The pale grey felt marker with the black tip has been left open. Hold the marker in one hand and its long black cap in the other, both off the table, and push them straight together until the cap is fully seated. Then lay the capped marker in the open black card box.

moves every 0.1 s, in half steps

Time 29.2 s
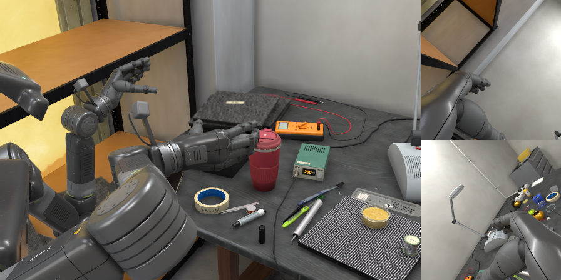C528 R503606465537508593593493464096t515488623i521606624m504606625r487607622l472604602e477585358 L454611556597493522523537410096t515512623i521394624m504394625r487393622l472396602e400702511

R497498497 L498496499
E492501
E470502
R500496497 L498498496 E439504
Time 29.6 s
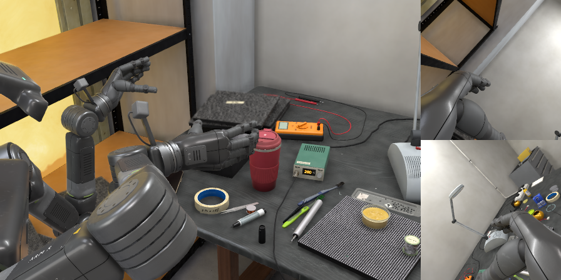C528 R502606465537508593593493464096t515488623i521606624m504606625r487607622l472604602e477585358 L454611556597493522524537410096t515512623i521394624m504394625r487393622l472396602e400701512

E407506
E380509
E361510
E354511
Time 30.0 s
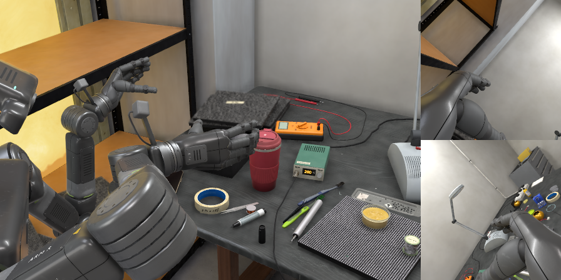C528 R503606465537508593593493464096t515488623i521606624m504606625r487607622l472604602e477585358 L454611556597493522524537410096t515512623i521394624m504394625r487393622l472396602e400702511

E358510
E373509
E398507
E432505
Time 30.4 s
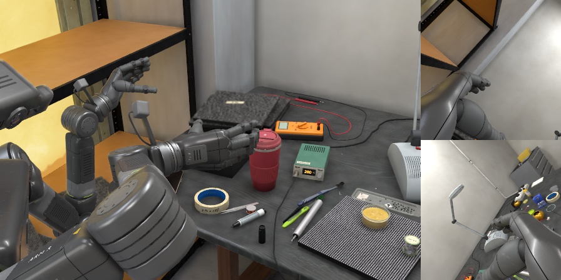C528 R503606465537508593593493464096t515488623i521606624m504606625r487607622l472604602e477585358 L454611556597493522523537410096t515512623i521394624m504394625r487393622l472396602e400702511

hold
hold
hold
hold
hold
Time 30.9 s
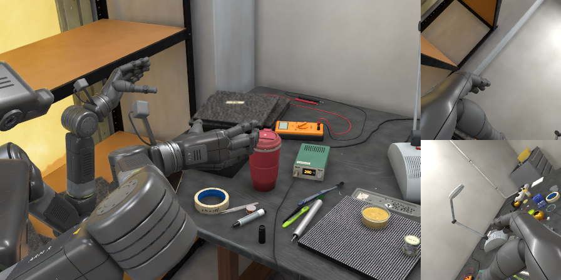C528 R503606465537508593593493464096t515488623i521606624m504606625r487607622l472604602e477585358 L454611556597493522523537410096t515512623i521394624m504394625r487393622l472396602e400702511

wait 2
E508499
E530496
E562493
E595489
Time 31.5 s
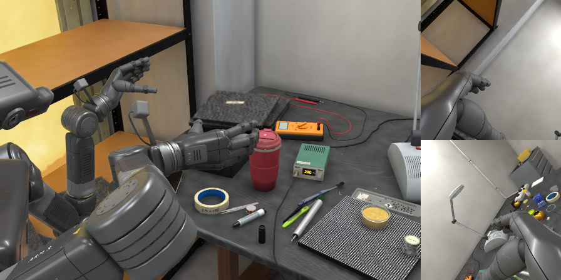C528 R503606465537508593593493464096t515488623i521606624m504606625r487607622l472604602e477585358 L454611556597493522524537410096t515512623i521394624m504394625r487393622l472396602e400702511

E620486
E633484
E631485
E614487
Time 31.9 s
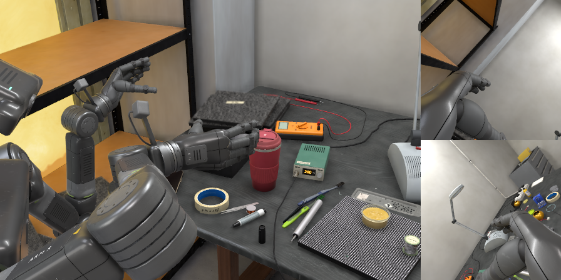C528 R503606465537508593593493464096t515488623i521606624m504606625r487607622l472604602e477585358 L454611556597493522524537410096t515512623i521394624m504394625r487393622l472396602e400702511

E584490
E549494
hold
hold
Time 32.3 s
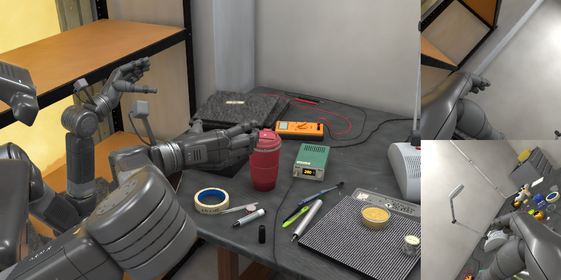C528 R503606465537508593593493464096t515488623i521606624m504606625r487607622l472604602e477585358 L454611556597493522524537410096t515512623i521394624m504394625r487393622l472396602e400702511

hold
hold
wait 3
Li499500500m500510500r500504501
Li497500500m500534493r500524499l501512505
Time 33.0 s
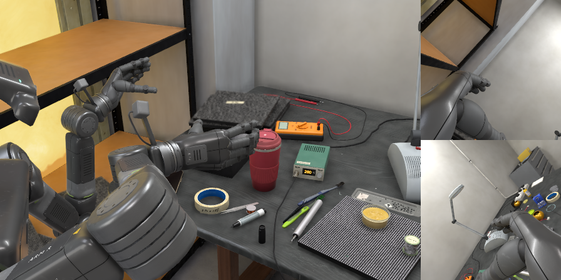C528 R503606465537508593593493464096t515488623i521606624m504606625r487607622l472604602e477585358 L454611556597493522524537410096t515512623i520394624m504401625r487397622l472396603e400702511

Li495500500m501554471r501557481l505543504
Li495500500m502547457r502558455l507562480
Lm501524463r503535451l505548456
Ll502519459
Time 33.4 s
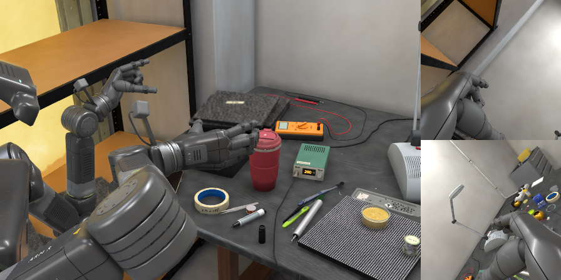C528 R503606465537508593593493464096t515488623i521606624m504606625r487607622l472604602e477585358 L454611556597493522524537410072t515512623i515395624m506456581r490460575l479463574e400702511

Lm501502493r501501490l500501478
Lm501501495r500500498l500499493
Lr500499496l501499496
Lm500500498
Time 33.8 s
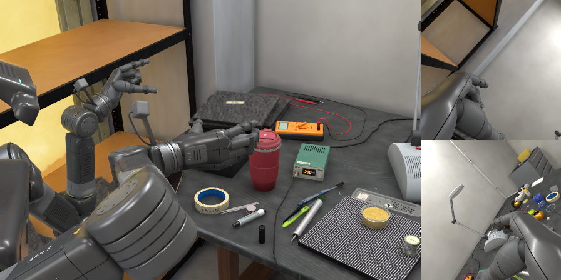C528 R503606465537508593593493464096t515488623i521606624m504606625r487607622l472604602e477585358 L454611556597493522524537410072t515512623i515395624m507457575r490460568l479461560e400702511

Rr500498500 Lr500500498
Ri501500500m501500500r500475500l501490505 Lr500500499
Ri502500500m502500500r501445484l504460505
Ri502500500r502442458l507438483
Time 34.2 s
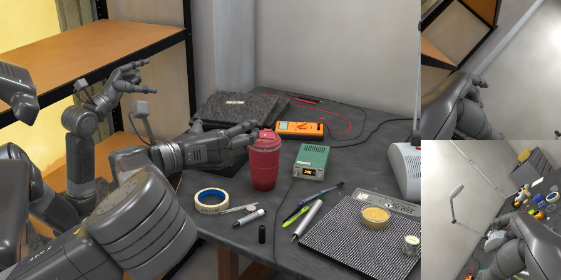C528 R503606465537508593593493464096t515488623i523605624m505606625r488561613l475574609e477585358 L454611556597493522523537410072t515512623i515395624m506457574r490460566l479461559e400702511

Rr502465448l506450456
Rr501489468l503479457
Rl500499478
Rr501500498l500501494
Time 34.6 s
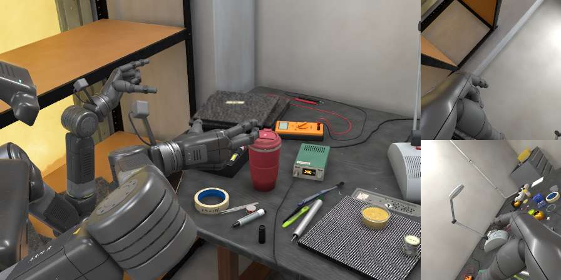C528 R503606465537508593593493464096t515488623i523606624m506606625r490540570l479539563e477585358 L454611556597493522524537410072t515512623i515395624m506457574r490460566l479461559e400702511

Rr501500498
Rr500500498l501500498
Ri500498501r500500497l500500497 Li500502501
R500500496502498501500t500506501i500491501m500494500 L505500498502500501500t500494502i500512502
R501500489502496505500t500511501i500486501m500488500l500500499 L515506496505500504500t500489501i500517499
R504504482504492511500t500512501i501488500m500488500 L537514493510502511500t500489501i500513496
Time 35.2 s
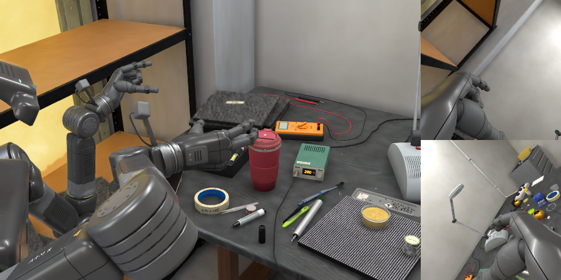C528 R503607465535508593593494465089t515494624i523595626m506600625r490540567l479539560e477586357 L455612556597494523523538411059t515506625i515407625m506457574r490460566l479461559e400702511

R508504475505488518500t500512500i501490500m500488500 L557522492518504518500t500490499i500510489
R511508468507484523500t500512500i500489500m500488500 L575530492523504522500t500491495i501511484
R511508463508480528500t500513500i500489500m501488500 L585536490525504526500t500489489i501511488
R512506461509480531500t500512500i500489500m501488500 L590538488526506528500t500489484i501508494
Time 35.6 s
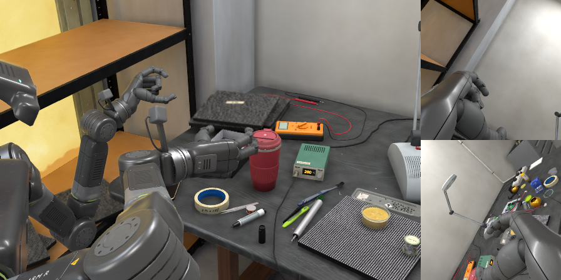C528 R505608459524509597596510475058t515510624i524581626m506584625r490540567l479539560e478591344 L470619554598506520514553417037t516492619i516423609m506457574r490460566l479461559e398703511

R513504460509480531500t500511500m500488500e488524428 L588538487526506528500t500490487i500502499e490488526
R511502463509482531500t500509500i500494500m500495500e484518432 L585538485526508530500t500495497i500502500
R510500465510482534500t500502500i500496500m500495500e481516442 L580536485526508530500t500495501i501509498m500500498r500500498l500500499
R508498469510484534500t500503500e481512451 L575532483525510527500t500500498i500502500m500499500r499500500l500500501
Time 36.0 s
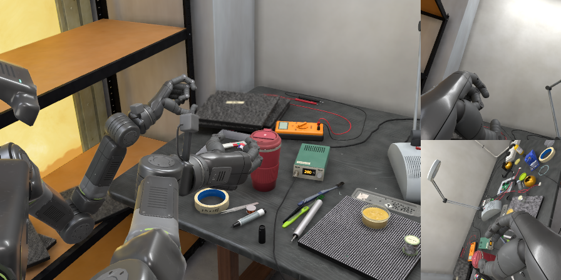C528 R507609452509505599594534489038t515521624i524572626m506574625r490540567l479539560e475595331 L487628552596523517497569428024t516482610i517429607m506457574r490460566l479461559e396699517

R508498470511486532500t500503499i500497499m500497499r500501499l500500499e481508457 L570534483524510529500t501500497l500500501
R504496473513486533500t501513497i499493498m500493498r500500497l500500498 L565532480524510529500m500500501r500500501
R503496475512486535500t500501500i500501500m499500500r499500500l500501500 L560530478524512529500t501496499
R501498479512488535500t500497501i500503501m500502501r500500501l500500501 L552528474524514529500t500492498i501507497m500500498r500500498l500500499
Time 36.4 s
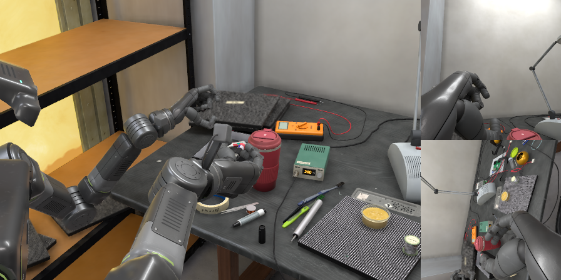C528 R508609447499498600583555502025t516528623i523568624m506568624r490540565l479539559e471596323 L501636548591539516477578441024t517481607i517428608m506456574r490460566l479461560e397693525

R498498481515490534500 L547528472524514529500t500498500i500499500m499500500r500500499l500501500
R494502484515490534500 L541528471524516529500m500500501
R495502487515490534500 L535526468522516528500t500502501i499496501m500500501r500500501
R494504490515490534500 L527522466522518528500i500499500l500499500
